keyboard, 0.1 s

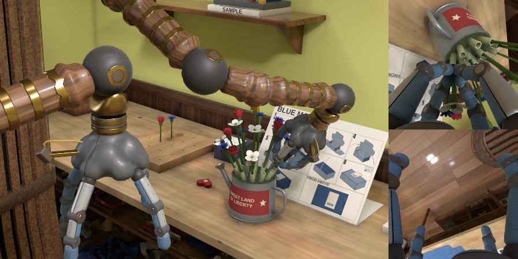R -138 489 855, 0 100 0, 49 0 87, 195, tips 0 -110 179, 109 0 179, 0 109 179, -109 0 179. L 275 628 1493, -44 81 39, -65 1 -76, 6, tips 0 12 178, 12 0 179, -1 -13 180, -13 0 179. Camera 816, 1 34 94, 100 -2 0

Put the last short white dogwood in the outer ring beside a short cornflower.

L> z14 thumb 0 3 0 index 4 0 0 middle 1 -3 0 ring -4 0 0
